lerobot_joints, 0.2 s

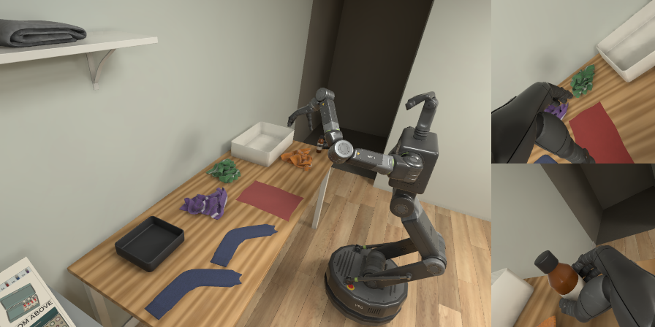R joints 14 22 1 85 -37 -41 139, 593 -477 69, 95 0 -31, 0 -100 0, 33, tips 15 19 124, 21 66 125, 4 68 125, -12 70 121, -28 64 109. L joints 99 23 -52 74 56 -105 37, 584 158 445, 0 0 -100, -100 0 0, 96, tips 15 12 123, 21 -106 124, 4 -106 125, -13 -107 122, -28 -104 102. Torso joints 308. Base. Camera 159 1616 1052, 40 -77 -50, -87 -48 5
{"right_j1.pos": 13.6, "right_j2.pos": 22.3, "right_j3.pos": 1.2, "right_j4.pos": 84.8, "right_j5.pos": -36.6, "right_j6.pos": -41.5, "right_j7.pos": 139.3, "right_grip.pos": 34, "right_thumb_x.pos": 15.3, "right_thumb_y.pos": 19.4, "right_thumb_z.pos": 123.9, "right_index_x.pos": 21.0, "right_index_y.pos": 66.2, "right_index_z.pos": 124.8, "right_middle_x.pos": 3.9, "right_middle_y.pos": 68.4, "right_middle_z.pos": 125.2, "right_ring_x.pos": -12.2, "right_ring_y.pos": 70.3, "right_ring_z.pos": 121.1, "right_little_x.pos": -27.5, "right_little_y.pos": 64.2, "right_little_z.pos": 109.4, "left_j1.pos": 99.3, "left_j2.pos": 23.5, "left_j3.pos": -51.7, "left_j4.pos": 74.5, "left_j5.pos": 56.2, "left_j6.pos": -104.5, "left_j7.pos": 37.3, "left_grip.pos": 100, "left_thumb_x.pos": 15.1, "left_thumb_y.pos": 12.0, "left_thumb_z.pos": 123.1, "left_index_x.pos": 21.1, "left_index_y.pos": -105.6, "left_index_z.pos": 124.2, "left_middle_x.pos": 4.0, "left_middle_y.pos": -106.2, "left_middle_z.pos": 125.3, "left_ring_x.pos": -12.5, "left_ring_y.pos": -106.9, "left_ring_z.pos": 121.5, "left_little_x.pos": -28.1, "left_little_y.pos": -104.4, "left_little_z.pos": 102.2, "t1.pos": 308.3, "forward.pos": 0.0, "left.pos": 0.0, "turn_left.pos": 0.0}

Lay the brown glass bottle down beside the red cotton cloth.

{"right_j1.pos": 13.6, "right_j2.pos": 22.3, "right_j3.pos": 1.2, "right_j4.pos": 84.8, "right_j5.pos": -36.6, "right_j6.pos": -41.5, "right_j7.pos": 139.3, "right_grip.pos": 19, "right_thumb_x.pos": 16.3, "right_thumb_y.pos": 39.5, "right_thumb_z.pos": 120.0, "right_index_x.pos": 20.9, "right_index_y.pos": 55.2, "right_index_z.pos": 121.9, "right_middle_x.pos": 3.9, "right_middle_y.pos": 60.4, "right_middle_z.pos": 123.2, "right_ring_x.pos": -12.2, "right_ring_y.pos": 68.5, "right_ring_z.pos": 120.8, "right_little_x.pos": -27.5, "right_little_y.pos": 64.1, "right_little_z.pos": 109.4, "left_j1.pos": 99.3, "left_j2.pos": 23.5, "left_j3.pos": -51.7, "left_j4.pos": 74.5, "left_j5.pos": 56.2, "left_j6.pos": -104.5, "left_j7.pos": 37.3, "left_grip.pos": 100, "left_thumb_x.pos": 15.1, "left_thumb_y.pos": 12.0, "left_thumb_z.pos": 123.1, "left_index_x.pos": 21.1, "left_index_y.pos": -105.7, "left_index_z.pos": 124.2, "left_middle_x.pos": 4.0, "left_middle_y.pos": -106.2, "left_middle_z.pos": 125.3, "left_ring_x.pos": -12.5, "left_ring_y.pos": -106.9, "left_ring_z.pos": 121.5, "left_little_x.pos": -28.1, "left_little_y.pos": -104.4, "left_little_z.pos": 102.2, "t1.pos": 308.3, "forward.pos": 0.0, "left.pos": -0.1, "turn_left.pos": 0.0}
